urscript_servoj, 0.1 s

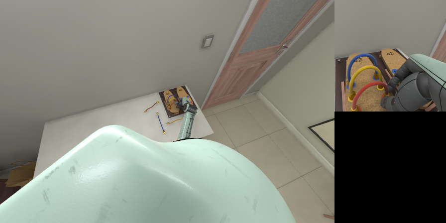R joints -26 8 87 19 -54 13, 555 345 870, -14 44 -89, 96 29 -1, 3, tips 22 40 149, 24 71 151, 8 54 76, -13 52 67. Torso joints 758. Base. Head 43 60. Camera 80 46 1721, 37 34 -87, 68 -74 0
servoj([-0.4554, 0.1431, 1.5107, 0.3327, -0.9444, 0.2317])
rq_move(249)
set_thumb([0.022, 0.040, 0.149])
set_index([0.024, 0.071, 0.151])
set_middle([0.008, 0.054, 0.076])
set_ring([-0.013, 0.052, 0.067])
set_torso([0.758])
set_base([0.000, 0.000, 0.0000])
set_head([0.7425, 1.0490])

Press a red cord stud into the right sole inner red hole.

servoj([-0.4286, 0.1405, 1.5374, 0.3505, -0.9700, 0.1840])
rq_move(251)
set_thumb([0.022, 0.041, 0.149])
set_index([0.024, 0.069, 0.149])
set_base([0.000, 0.000, -0.0004])
